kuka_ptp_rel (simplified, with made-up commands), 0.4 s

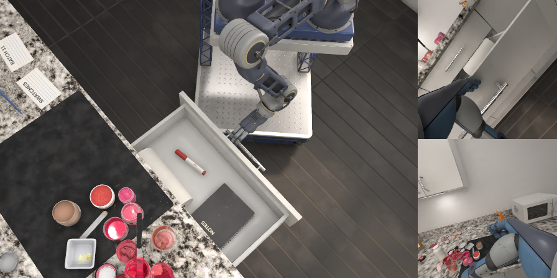R joints 71 -33 -2 129 67 51 -8, 437 -336 764, 85 26 -45, 30 -95 1, 81, tips 13 -10 103, 18 89 104, 3 90 105, -11 90 102. L joints -49 85 -16 127 -9 -79 15, 504 -85 61, 13 -13 -98, -70 70 -18, 81, tips 13 31 88, 17 -110 90, 3 -109 91, -10 -110 88. Torso joints 591. Camera 1027 -194 1340, -36 -1 -93, -7 100 2

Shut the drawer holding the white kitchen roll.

L: PTP_REL {A1 0.10, A2 -1.04, A3 0.31, A4 -4.59, A5 0.07, A6 4.35, A7 0.51}
L: SET_middle({middle_x -0.1, middle_y -0.9, middle_z -0.3})
